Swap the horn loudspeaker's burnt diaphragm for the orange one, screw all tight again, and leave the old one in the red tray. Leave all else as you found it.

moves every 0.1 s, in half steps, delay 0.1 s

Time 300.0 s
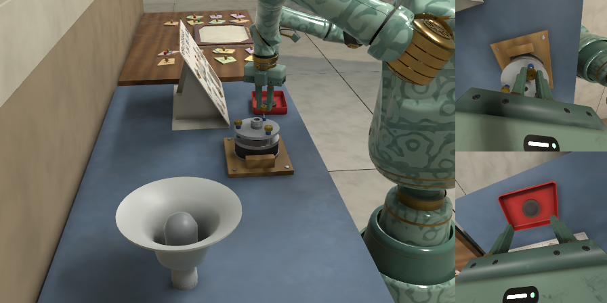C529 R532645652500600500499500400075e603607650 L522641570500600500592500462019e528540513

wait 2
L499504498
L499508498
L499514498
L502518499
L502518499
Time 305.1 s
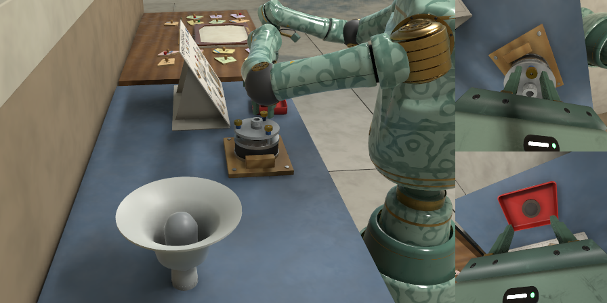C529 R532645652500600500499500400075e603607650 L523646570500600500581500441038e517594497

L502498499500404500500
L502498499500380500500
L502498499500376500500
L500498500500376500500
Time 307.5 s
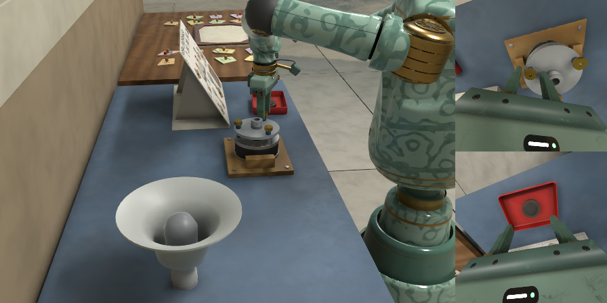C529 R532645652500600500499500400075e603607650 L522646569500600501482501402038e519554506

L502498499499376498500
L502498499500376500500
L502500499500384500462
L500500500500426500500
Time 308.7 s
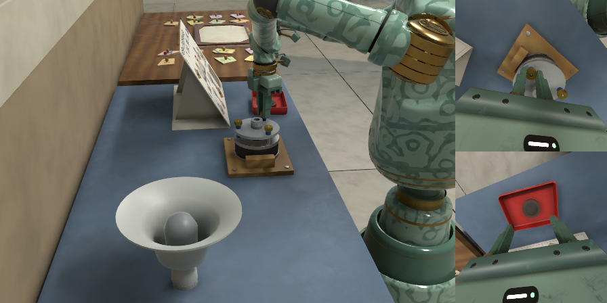C529 R532645652500600500499500400075e603607650 L522646569500600500526500403020e520553507

L501498497501624502500e484534481
L501498497501624502500
L501498497500624500500
L501498497500624500500
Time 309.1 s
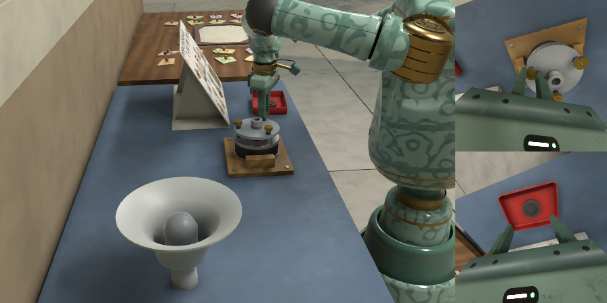C529 R532645652500600500499500400075e603607650 L522646570500600500441500420020e517560503

L500498496500624500500
L500498496500624500500
L500498496500624500500e494532490
L500498496500624500500
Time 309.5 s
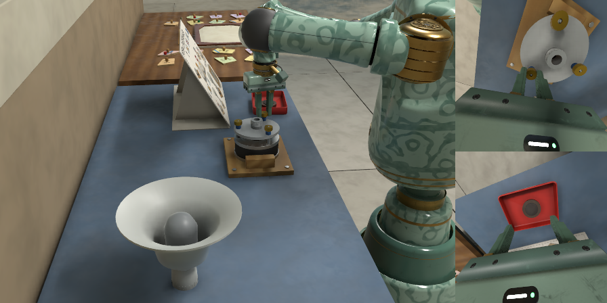C529 R532645652500600500499500400075e603607650 L523646570500600500400500496020e515568501

L499498496500624500500
L499498496500626500500
L498498494500626500500
L499498496503624501500e498524490
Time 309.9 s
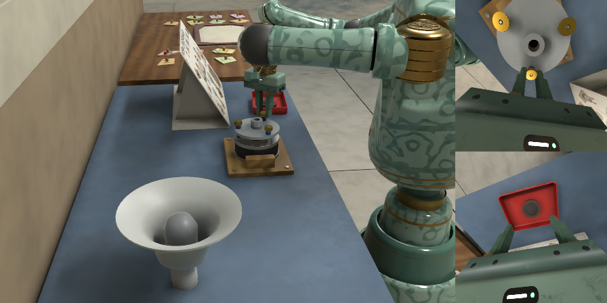C529 R532645652500600500499500400075e603607650 L523646570500600499435501576020e514576499

L499498496503624501500
L497498497501624502500
L497498497501624502500
L497498497501624502500
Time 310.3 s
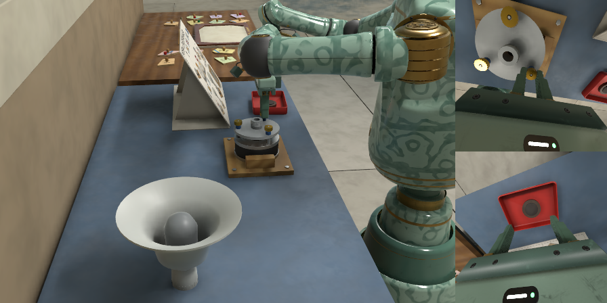C529 R532645652500600500499500400075e603607650 L523646570500600500519500598020e515581498

L497498497501624502500
L497498497501624502500
L497498499503624501500
L497498499503626501500
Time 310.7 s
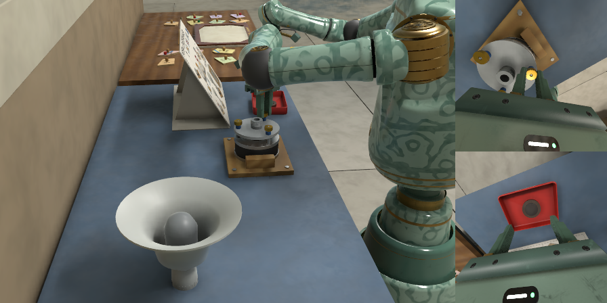C529 R532645652500600500499500400075e603607650 L523646570500600499588500547020e515587497

L497498499503626501500
L499498498500624500500
L500498500500616500500
L500498500500574500500
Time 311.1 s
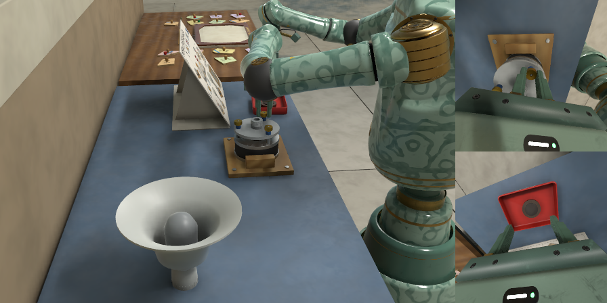C529 R532645652500600500499500400075e603607650 L523646570500600500592500461020e517593497

L500498500500530500500
hold
hold
L499498498500498500519
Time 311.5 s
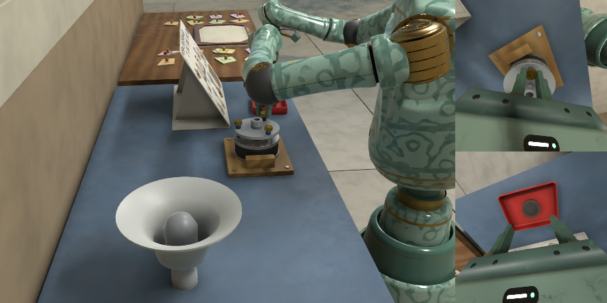C529 R532645652500600500499500400075e603607650 L523646570500600500580500440020e517594497

hold
L502498499
hold
L503498501500492500500
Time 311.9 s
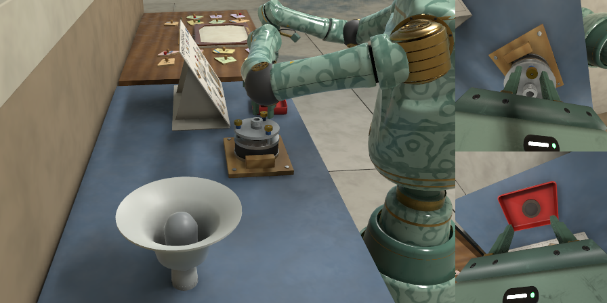C529 R532645652500600500499500400075e603607650 L523646570500600500581500441039e517594497

L502498499500450500500
L502498499500406500500
L502498499500382500500
L502500499500376500500
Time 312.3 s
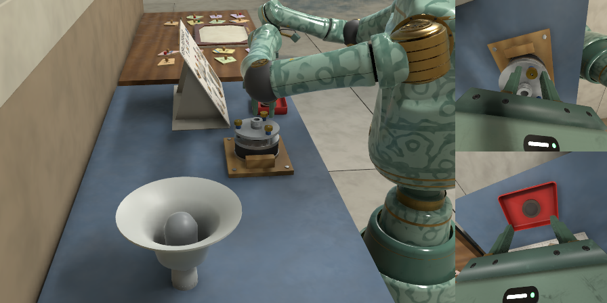C529 R532645652500600500499500400075e603607650 L523646570500600500598500482039e516590497

L502500499500374500500
L500498500500376500500
L500498500500376500500
L502498499500376500500
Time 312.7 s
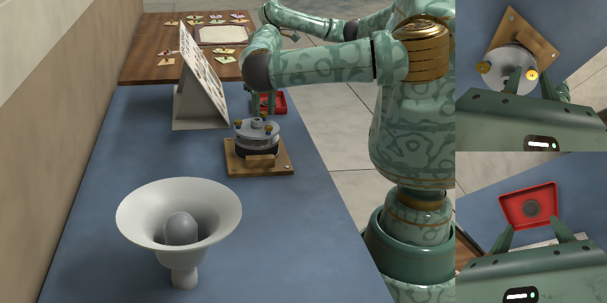C529 R532645652500600500499500400075e603607650 L523646570500600500575500566039e515584497

L502498499500376500500
L502498499499376498500
L500500500499376498500
L500498500500376500500
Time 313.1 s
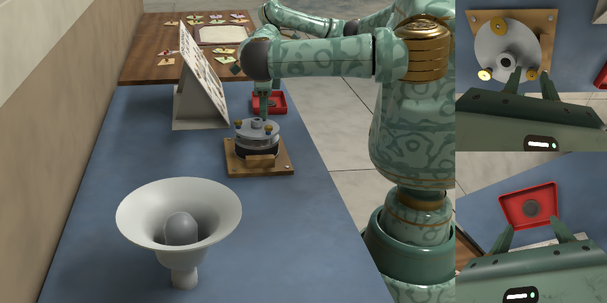C529 R532645652500600500499500400075e603607650 L523646570500600500496500600039e514578498

L502498499500376500500
L502498499499376498500
L499500498499376498500
L499498498497376499500
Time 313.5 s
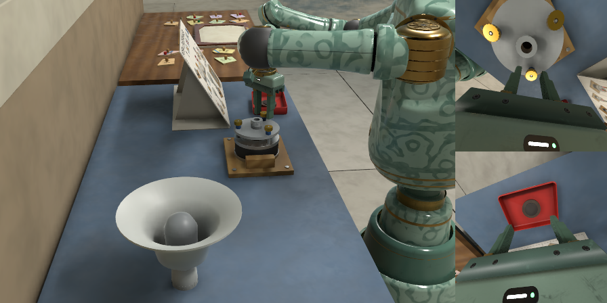C529 R532645652500600500499500400075e603607650 L523646570500600500419500559039e514572499

L502498499497376499500
L502498499500376500500
L502500499500376500500
L500500500500376500500e510458513
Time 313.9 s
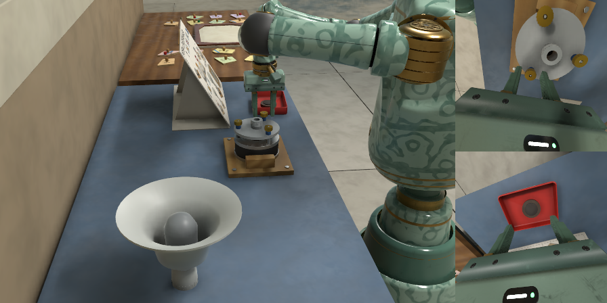C529 R532645652500600500499500400075e603607650 L522646569500600500404500474039e515565501

L500498500499376498500
L502498499499376498500
L502498499500376500500
L502498499500376500500
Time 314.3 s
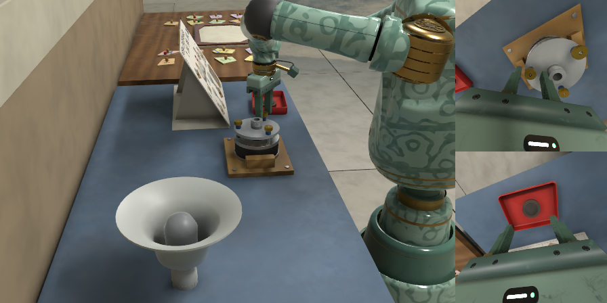C529 R532645652500600500499500400075e603607650 L522646569500600500460500408039e518557505

L500498500499376498500
L502500499499376498500
L502500499500376500500e526458526
L502498499500384500462
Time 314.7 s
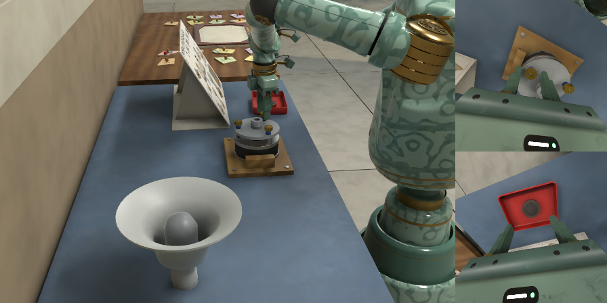C529 R532645652500600500499500400075e603607650 L522646569500600500547500412039e522549509

L500498500500426500500
L500500500500470500500
hold
L500500500500510500500
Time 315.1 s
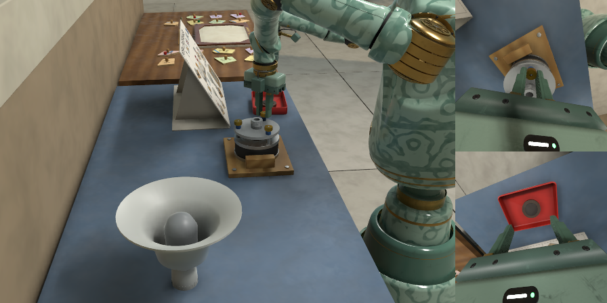C529 R532645652500600500499500400075e603607650 L522646569500600500581501442020e524546512

L500500500500552500500
L500500500500596500500
L499500498500620500500
L499500498500624500500e478538477
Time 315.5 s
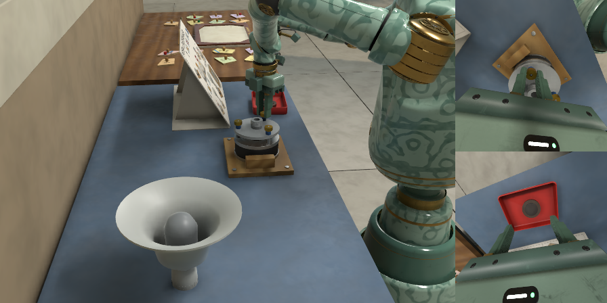C529 R532645652500600500499500400075e603607650 L522646569500600500547500412020e521551508

L501500497500624500500
L501500497501624502500
L501500497503624501500
L501500497500624500500
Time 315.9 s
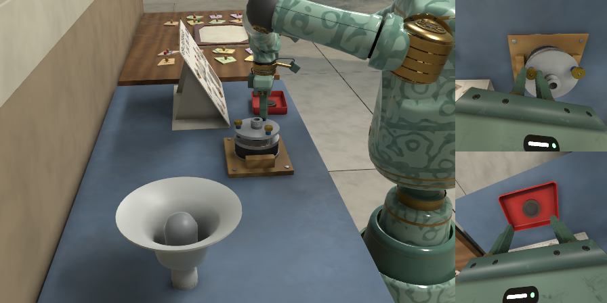C529 R532645652500600500499500400075e603607650 L522646570500600500460500408020e517559504

L501500497500626500500e490534487
L500500496500626500500
L499500496500624500500
L499498496500624500500
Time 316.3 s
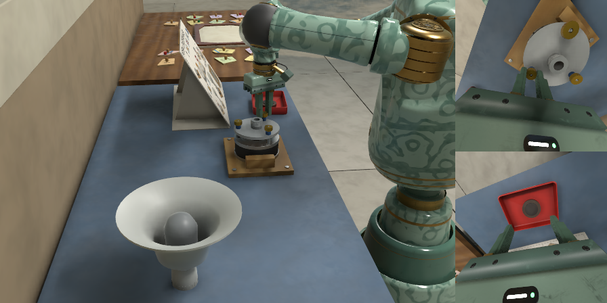C529 R532645652500600500499500400075e603607650 L523646570500600500403500474020e515566501

L499500496500624500500
L499500496501624502500
L499500496503624501500
L499500496500624500500
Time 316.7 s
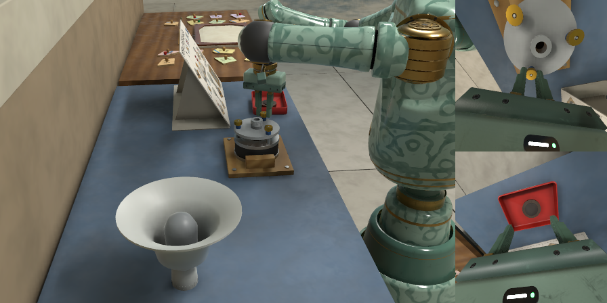C529 R532645652500600500499500400075e603607650 L523646570500600500420500559020e514574499

L499500496501624502500
L497500497501624502500e500524494
L497500497501624502500
L497500497501624502500
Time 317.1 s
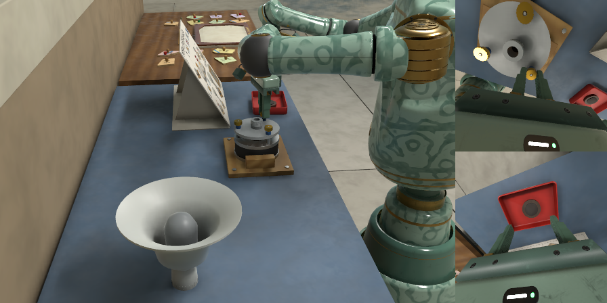C529 R532645652500600500499500400075e603607650 L523646570500600500496500600020e514580498

L497500497501626502500
L497500497503626501500
L497500497503624501500
L497500497500624500500
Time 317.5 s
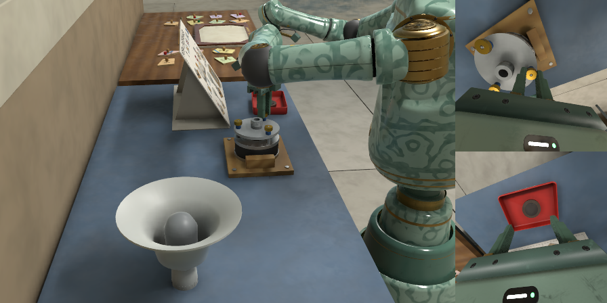C529 R532645652500600500499500400075e603607650 L523646570500600500576500565020e515586497

L497500499500624500500
L497500499501624502500
L499500498503624501500
L499500498502616499500
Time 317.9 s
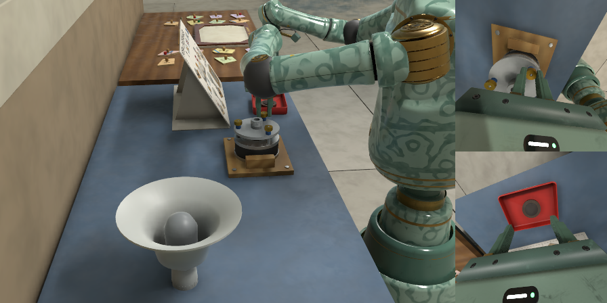C529 R532645652500600500499500400075e603607650 L523646570500600500598500482020e517592497

L499500498500576500500
hold
hold
hold
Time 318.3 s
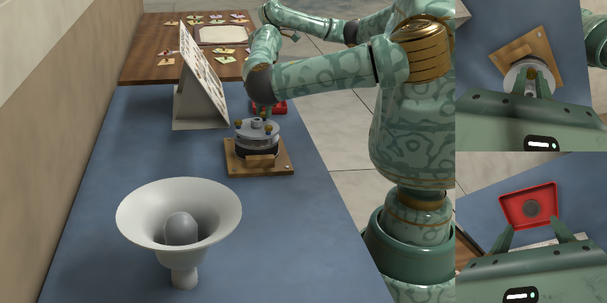C529 R532645652500600500499500400075e603607650 L523646570500600500581500441019e517594497

L499500498500500500519
hold
hold
hold
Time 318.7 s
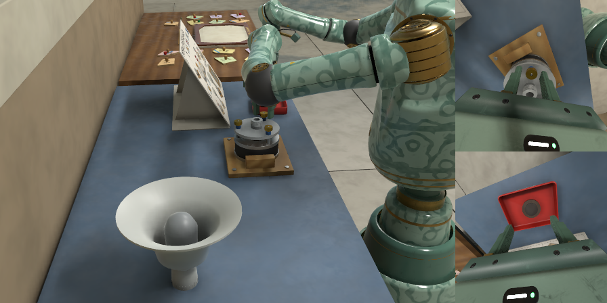C529 R532645652500600500499500400075e603607650 L523646570500600500580500440038e517594497

L502498499500472500500
L502498499500424500500
L500498500500390500500
L502498499498378501500
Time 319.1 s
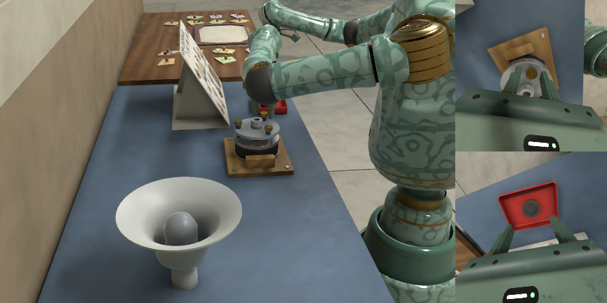C529 R532645652500600500499500400075e603607650 L523646570500600500596500472038e516591497

L502498499498376501500
L502498499500376500500
L500498500500376500500
L500498500500376500500
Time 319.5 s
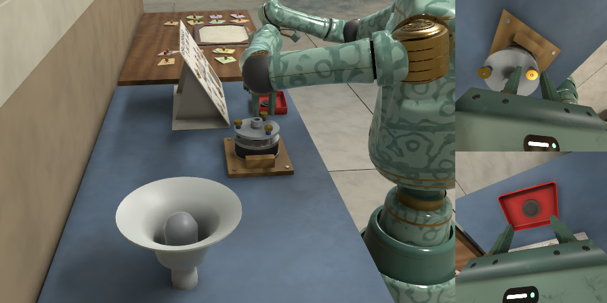C529 R532645652500600500499500400075e603607650 L523646570500600500582500557038e515585497

L502500499500376500500
L502500499500374500500
L500498500500374500500
L500498500500376500500
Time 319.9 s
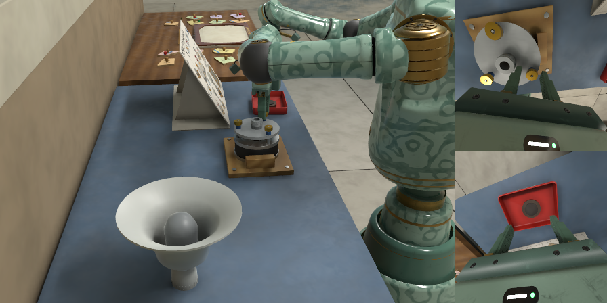C529 R532645652500600500499500400075e603607650 L523646570500600500506500600038e514579498

L501498497499376498500
L501498497499376498500
L500498500500376500500
L500498500500376500500
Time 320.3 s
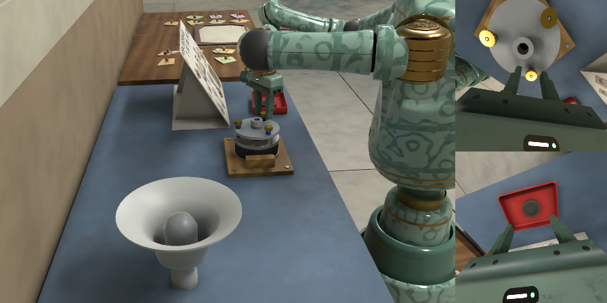C529 R532645652500600500499500400075e603607650 L522646570500600500426500567038e514573499

L502498499499376498500
L502498499499376498500
L502500499500376500500
L502500499500376500500
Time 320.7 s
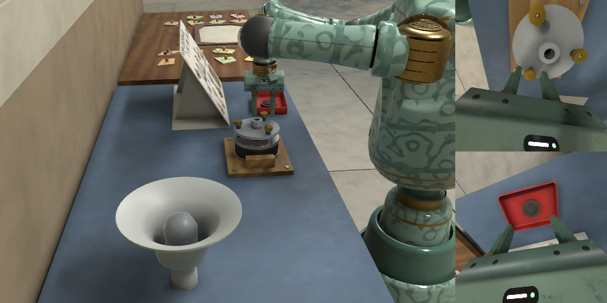C529 R532645652500600500499500400075e603607650 L522646569500600500401500484038e515566501

L500498500499376498500e510458515
L500498500499376498500
L500498500500376500500
L502500499500376500500
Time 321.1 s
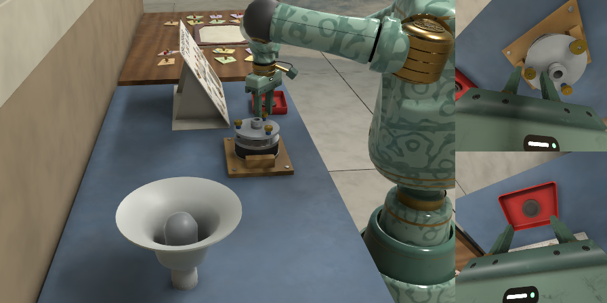C529 R532645652500600500499500400075e603607650 L522646569500600500451500413038e517558504

L502498499499376498500
L502498499499376498500
L502498499500376500500
L502500499500376500500
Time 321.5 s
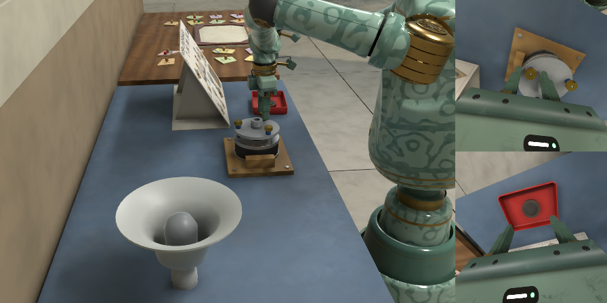C529 R532645652500600500499500400075e603607650 L522646569500600500537500407038e521550508

L500498500500404500462e524466523
L500498500500452500500
L500498500500486500500
hold
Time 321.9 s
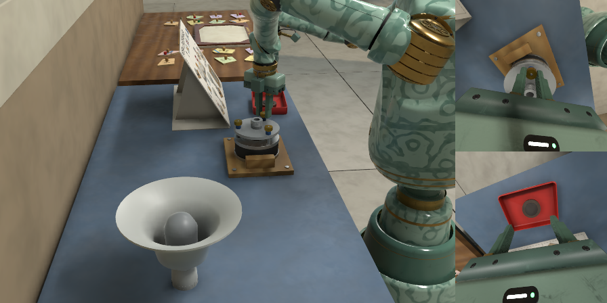C529 R532645652500600500499500400075e603607650 L522646569500600500581500441020e524546512

L502500499500528500500
L502500499500576500500
L502500499500610500500
L502500499502624499500
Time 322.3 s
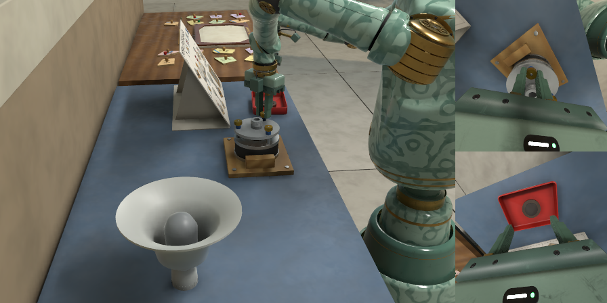C529 R532645652500600500499500400075e603607650 L522646569500600500557500418020e521550509

L502500499502626499500
L502498499502624499500
L503498497500624500500e486532480
L503498497502626499500
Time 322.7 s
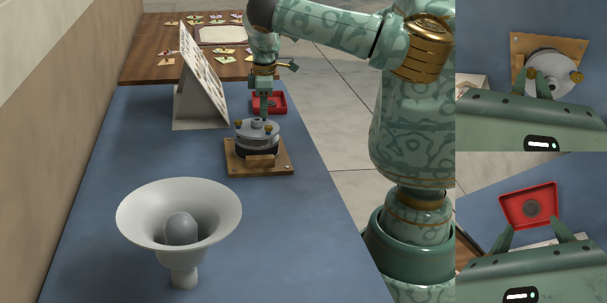C529 R532645652500600500499500400075e603607650 L522646570500600500471500404020e517559504

L503498497502626499500
L502498495501624502500
L500498496500624500500
L500498494500626500500
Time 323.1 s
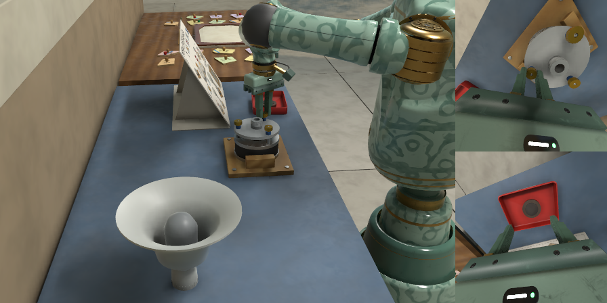C529 R532645652500600500499500400075e603607650 L523646570500600500407500463020e515566501

L500498494500626500500
R501498497 L500498494500624500500e496528491
L498498494501624502500
L498498494501626502500
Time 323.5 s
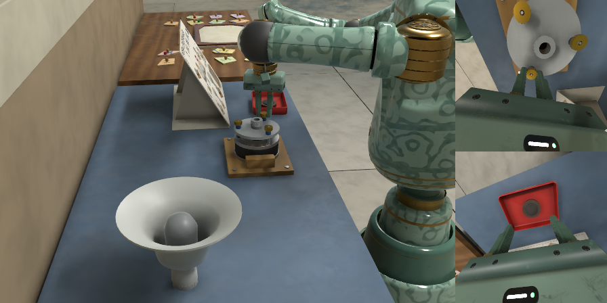C529 R532645652500600500499500400075e603607650 L523646570501600500413501550020e514573500

L498498494501626502500
L496498495501624502500
L496498495501624502500
L496498495501624502500
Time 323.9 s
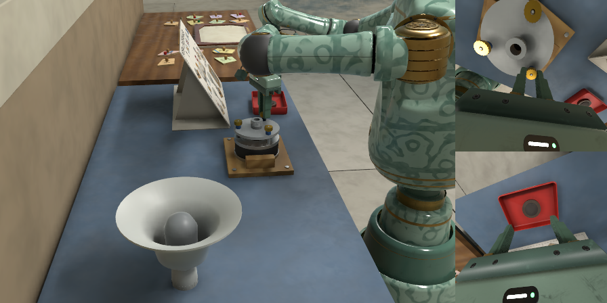C529 R532645652500600500499500400075e603607650 L523646570501600500485501599020e515580498

L494498496501624502500
L495498498503624501500
L495498498503626501500
L496498500503626501500
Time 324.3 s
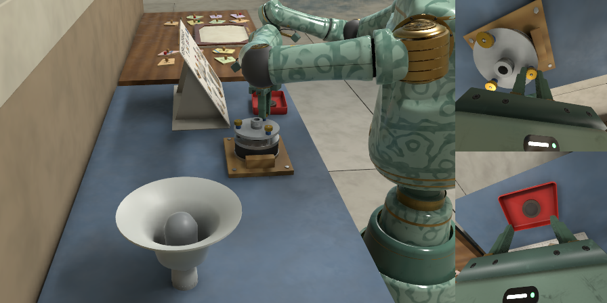C529 R532645652500600500499500400075e603607650 L523646570500600499568500574020e515586498

L497498499503624501500
L497498499503624501500
L497498499503624501500
L498498501502626499500
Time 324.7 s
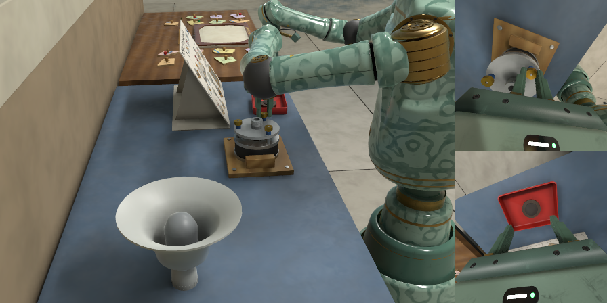C529 R532645652500600500499500400075e603607650 L523646570500600500600500493020e517592497

L500498500502598499500
L500498500500550500500
hold
L500498500500504500500
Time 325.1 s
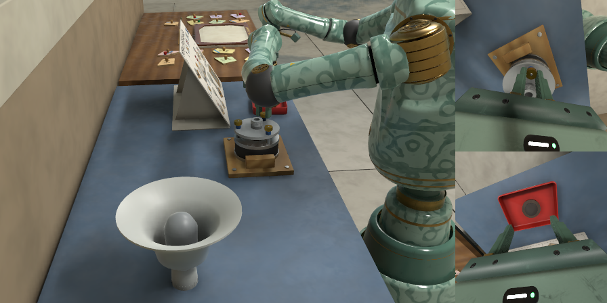C529 R532645652500600500499500400075e603607650 L523646570500600500581500442020e518595497

hold
hold
L500498500500502500515
hold
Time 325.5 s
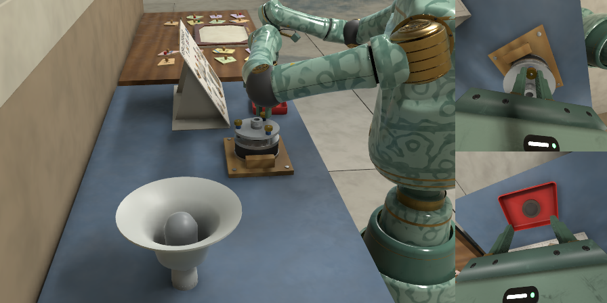C529 R532645652500600500499500400075e603607650 L523646570500600500581500441020e518595497

hold
L502500499
L502492499500486500500
L502480499500460500500
